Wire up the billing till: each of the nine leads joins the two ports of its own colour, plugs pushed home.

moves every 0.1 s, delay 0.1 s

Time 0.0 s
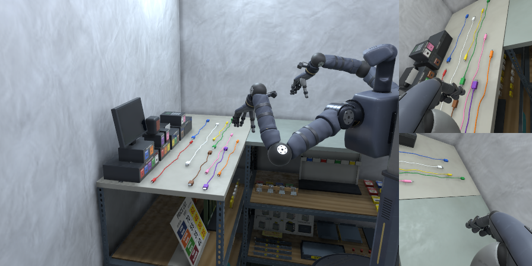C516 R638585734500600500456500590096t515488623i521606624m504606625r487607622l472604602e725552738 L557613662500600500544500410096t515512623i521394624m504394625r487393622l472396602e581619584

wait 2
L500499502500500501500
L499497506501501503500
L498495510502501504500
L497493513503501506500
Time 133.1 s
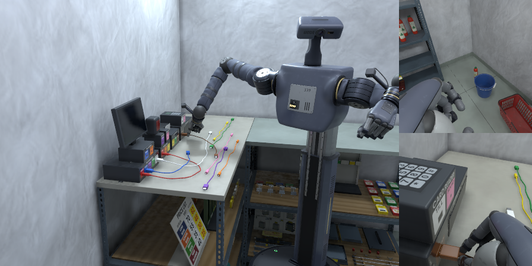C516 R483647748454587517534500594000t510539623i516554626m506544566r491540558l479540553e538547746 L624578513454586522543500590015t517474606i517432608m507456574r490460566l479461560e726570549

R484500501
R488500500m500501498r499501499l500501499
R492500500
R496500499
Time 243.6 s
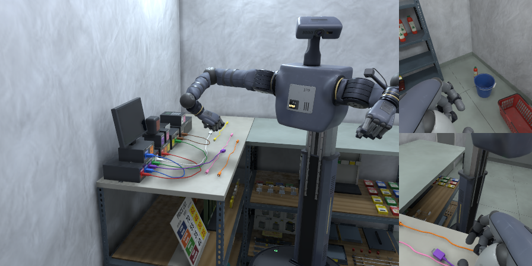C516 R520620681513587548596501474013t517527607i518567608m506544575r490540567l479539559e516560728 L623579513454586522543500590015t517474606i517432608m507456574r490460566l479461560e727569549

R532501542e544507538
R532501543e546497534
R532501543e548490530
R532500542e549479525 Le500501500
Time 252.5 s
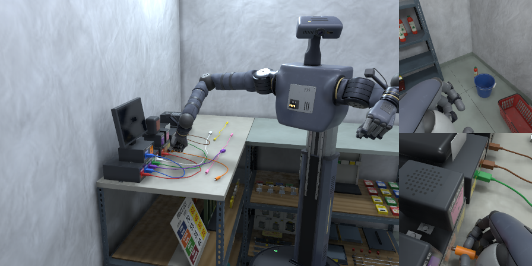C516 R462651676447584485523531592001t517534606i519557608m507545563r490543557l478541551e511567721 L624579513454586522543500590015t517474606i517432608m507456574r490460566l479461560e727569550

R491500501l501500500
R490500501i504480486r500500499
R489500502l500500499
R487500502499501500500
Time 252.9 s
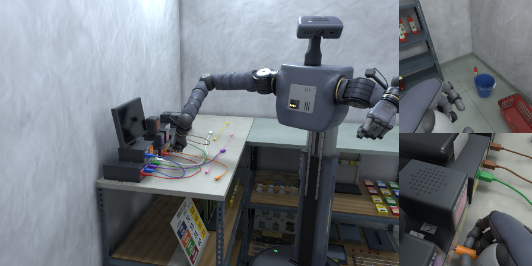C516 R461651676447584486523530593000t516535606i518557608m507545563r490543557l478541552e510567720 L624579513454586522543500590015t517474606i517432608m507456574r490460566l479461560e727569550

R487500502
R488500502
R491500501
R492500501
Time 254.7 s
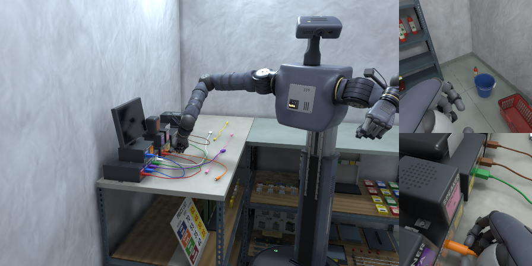C516 R464652674445583486522531592007t516530606i519561608m507545563r490543556l478541551e510567720 L623579513455586522543500590015t517474606i517432608m507456574r490460566l479461560e727569549

Ri499503500m500500506r500498507l501498506
Rt501501500m499500506l501499503
Rt501500500i500499500r500500503l500500503
Ri500499500m500499504r500500502l500500502
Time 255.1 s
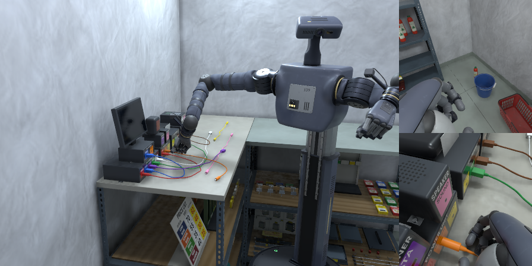C516 R465652674445582486522531592009t517530606i518565607m506544572r490541563l478540557e510568720 L623579513455586522543500590015t517474606i517432608m507456574r490460566l479461560e727569550

Rm500500502r500500502
R503494500t500497500i500502500
R507485499r500500502l501500501
R518479496r500499501
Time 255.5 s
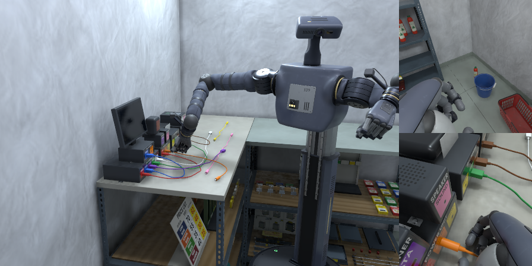C516 R466650674445582486522531592011t517528606i518565607m506544574r490541565l478539558e511567720 L623579513454586522543500590015t517474606i517432608m507456574r490460566l479461560e727569550

R534478491l501500501
R536471491
R524459494
R512451497
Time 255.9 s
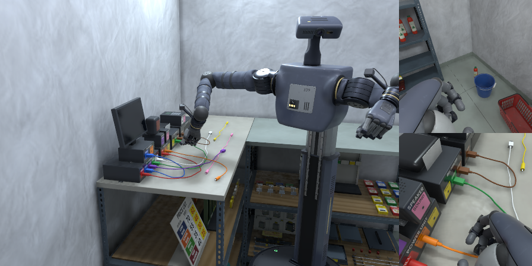C516 R480634670445582486522531592013t517527606i518567607m506544574r490540566l479539559e514564725 L624579513454586522543500590015t517474606i517432608m507456574r490460566l479461560e727569549

R504447499
R500458500
R499481500
R499496500
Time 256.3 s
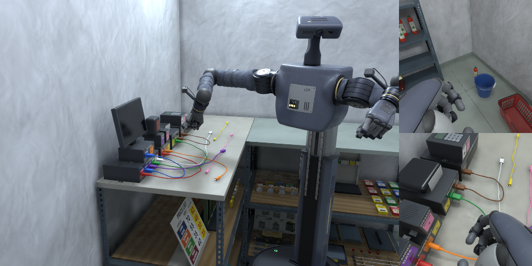C516 R481618670445582485522531592013t517527606i518567607m506544574r490540566l479539559e516561728 L624579513454586522543500590015t517474606i517432608m507456574r490460566l479461560e727569549

hold
hold
R500500500
hold
B500500495
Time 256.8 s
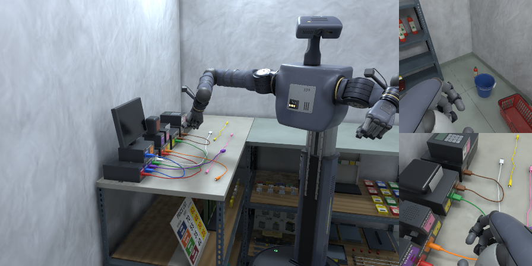C516 R481618670445582486522531592013t517527606i518567607m506544574r490540566l479539559e516561728 L623579513454586522543500590015t517474606i517432608m507456574r490460566l479461560e727569549

B500500485
B500500473
B500500463
R500500502 L498499501 B500500455
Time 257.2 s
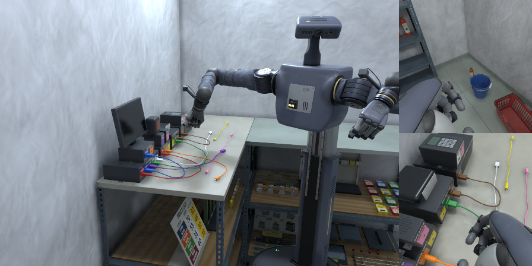C516 R483618679444582489527531591013t517527606i518567607m506544574r490540566l479539559e519561733 L616579514456586524548500588015t517474606i517432608m507456574r490460566l479461560e722569546

B500500447
B500500439
B500500433
R500500501 B500500428
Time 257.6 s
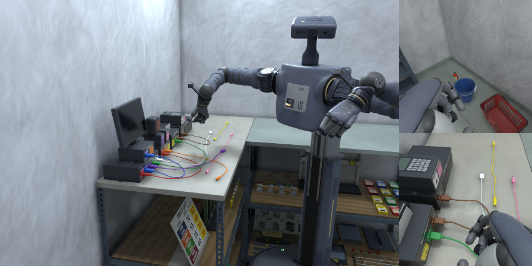C516 R490618704443582499543531585013t517527606i518567607m506544574r490540566l479539559e535561750 L593578519461586531562500578015t517474606i517432608m507456574r490460566l479461560e705569532

L499500501 B500500425
B500500423
B500500422
B500500423
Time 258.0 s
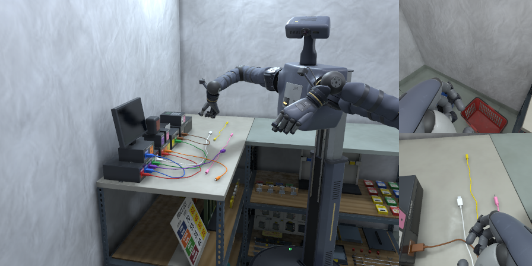C516 R507618736444582512561531573013t517527606i518567607m506544574r490540566l479539559e561561769 L563579531469586540579500562015t517474606i517432608m507456574r490460566l479461560e676569518

B500500425
B500500429
B500500434
B500500441
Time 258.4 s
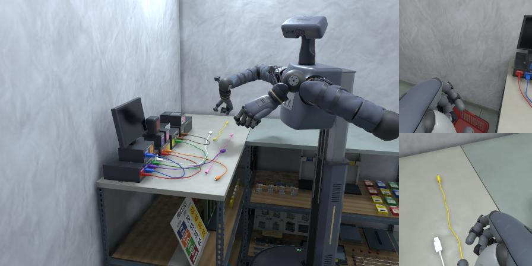C516 R533618764449582525578531555013t517527606i518567607m506544574r490540566l479539559e598561784 L537579552480586546592500540015t517474606i517432608m507456574r490460566l479461560e638569511

L501500499 B500500449
R500500499 B500500457
B500500466
B500500476
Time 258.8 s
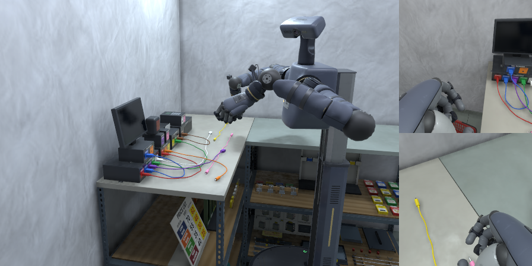C516 R549618775453582532584531545013t517527606i518567607m506544574r490540566l479539559e614561787 L525579565486586548596500528015t517474606i517432608m507456574r490460566l479461560e623569511

R499500499 L501500499 B500500487
L501500498
hold
hold
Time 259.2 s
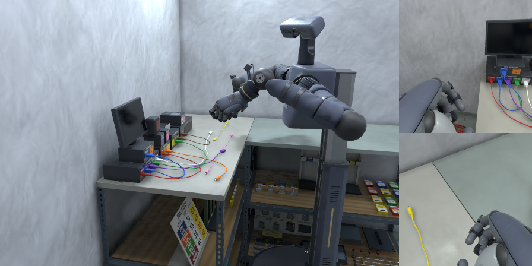C516 R553618778454582533585531542013t517527606i518567607m506544574r490540566l479539559e620561788 L523579568488586549597500525015t517474606i517432608m507456574r490460566l479461560e616569512

hold
hold
R493495501500492499500 L491507507500492500500t500499500i500501500
R487491501501484498500 L483515513500484500500
R484489501502482498500 L479518516500481500500
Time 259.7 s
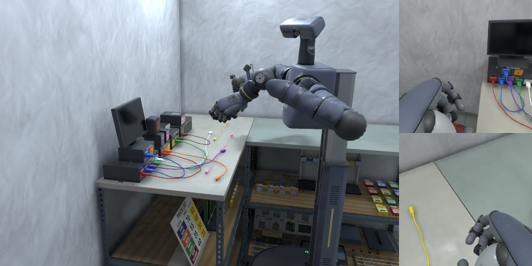C516 R552617778453583531583530546013t517527606i518567607m506544574r490540566l479539559e620561788 L521580569485586548596500530015t517474606i517432608m507456574r490460566l479461560e615568511

R483489501501482498500 L479518515500481500500
R484489502501482498500 L479518515500481500500
R485489502502482498500 L480517515500481500500
R484489501502482499500 L480517515500481501500
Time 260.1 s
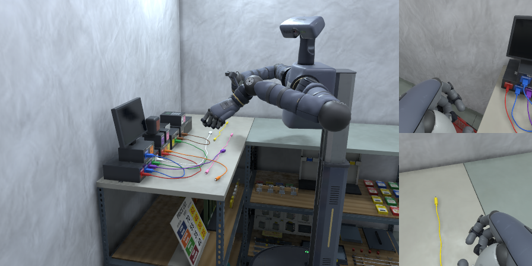C516 R545612778449584519568527568013t517527606i518567607m506544574r490540566l479539559e620560788 L511588575473586542583499555014t517473606i517433608m507456574r490460566l479461560e601561511

R484489501502482499500 L479518515500480500500
R485489501502482499500 L479517516500480500500
R485490501502482499500 L479517516500481500500e446484523
R487490500502482499500 L480517516500481500500
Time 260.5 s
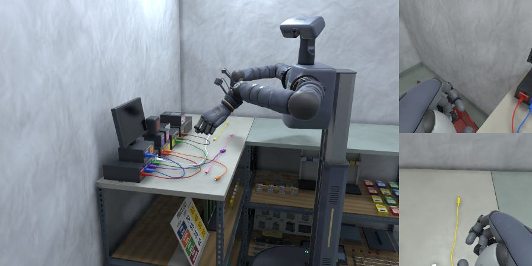C516 R538607778447585507547523585013t517527606i518567607m506544574r490540566l479539559e622559788 L502596582461586532564500577014t517473606i517433608m507456574r490460566l479461560e578553516

R489489498503482499500 L481517515500481500500
R491489497503482499500 L485517515500481500500
R492490495502482500500 L490517515500481500500
R494490494502482500500 L497517516500481500500
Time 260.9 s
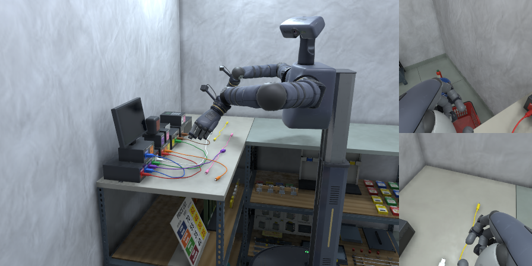C516 R532603777449586495522518596013t517527606i518567607m506544574r490540566l479539559e624559788 L493604588454586520539500592014t517473606i517433608m507456574r490460566l479461560e556550530

R496490493502482500500 L503517516500481500500
R499490491502482500500 L509517516500481500500e472500535
R500491489503482501500 L514517515500481500500e475492537
R502491488503482501500 L518515515500481500500e479491535
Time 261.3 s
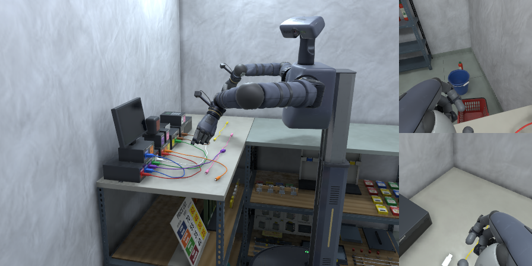C516 R530599773452586484495515599013t517527606i518567607m506544574r490540566l479539559e629557787 L494612595450587506510499599014t517473606i517433608m507456574r490460566l479461560e542552545

R504491487502482501500 L522516515500481500500e481493537
R505490486502482501500 L523516515500481500500e483495537
R506491486502482501500e517500495 L522516515500481500500e485495537
R506492485502482501500 L522517515500481499500e488496535
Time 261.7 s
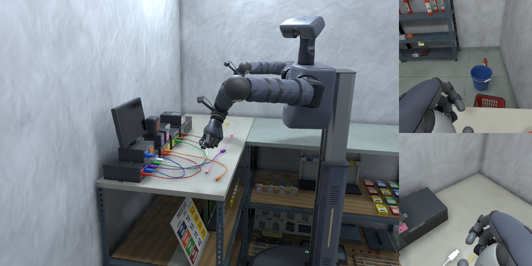C516 R532594767456586475468511594013t517527606i518567607m506544574r490540566l479539559e636556786 L503619601450586491481500598014t517473606i517433608m507456574r490460566l479461560e533548561

R506491485502482501500 L522516516501481499500e490497535
R506491485502482501500 L522516516501481500500e492498534
R506491485502482502500 L522517515500481500500e494502528
R507491485501482502500 L522517514500481500500
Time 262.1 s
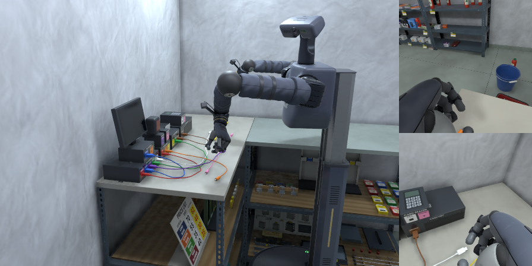C516 R535590759464587466440506580013t517527606i518567607m506544574r490540566l479539559e644557784 L514627608456586475450500587014t517473606i517433608m507456574r490460566l479461560e527548580

R506491485501482502500 L521516515501481500500
R505491484502482502500 L520517514501482499500
R506491484501482502500 L518519512500482499500
R506491485501482502500 L512523509500481500500
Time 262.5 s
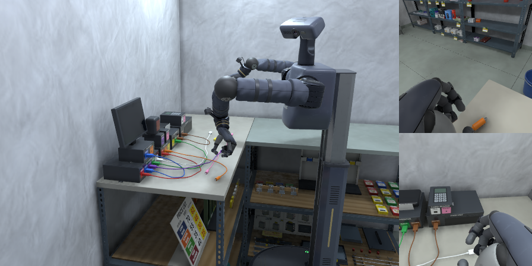C516 R538587753471587460422503563013t517527606i518567607m506544574r490540566l479539559e647557783 L523634614464586465430500571014t517473606i517433608m507456574r490460566l479461560e526554585

R505491487501483502500 L505525505501482500500
R503495492500490501500 L501516502501490500500
R501499497500497501500 L500505500500497500500
R501500499
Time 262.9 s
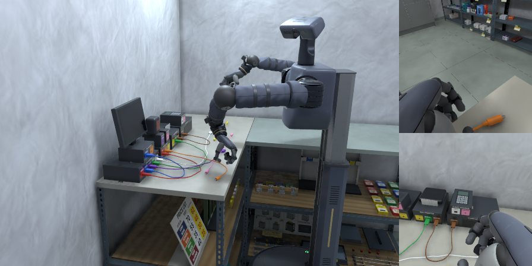C516 R540583747478587455410500544013t517527606i518567607m506544574r490540566l479539559e649557782 L527643616474587457415500553014t517473606i517433608m507456574r490460566l479461560e526562587

hold
hold
hold
L495507491501501500500
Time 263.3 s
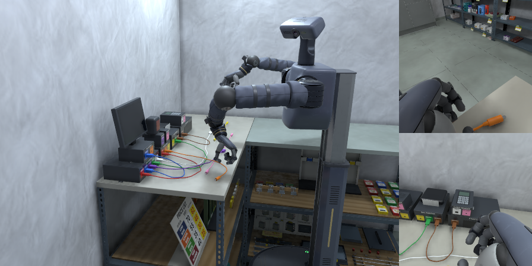C516 R541583747478587455410499544013t517527606i518567607m506544574r490540566l479539559e650557782 L527643616474586457415500552014t517473606i517433608m507456574r490460566l479461560e526563587

L491514482
L490517479500501500500
L489517480500502500500
L491518484
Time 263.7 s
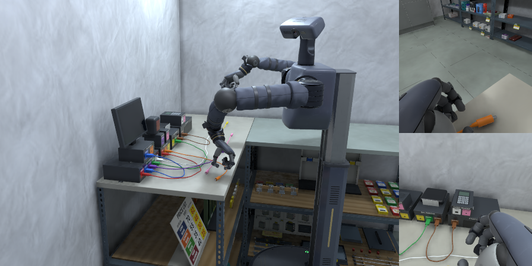C516 R540583747478587455410500544013t517527606i518567607m506544574r490540566l479539559e650557782 L523649609473587458416500554014t517473606i517433608m507456574r490460566l479461560e526565582

L494518489
L497515494
L499510498
L500505500
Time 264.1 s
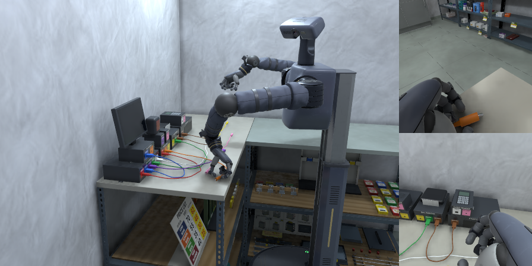C516 R540583747478587455410500544013t517527606i518567607m506544574r490540566l479539559e650557782 L521656605473587458416500554014t517473606i517433608m507456574r490460566l479461560e527568581

hold
hold
Lt501496500i501505500
hold
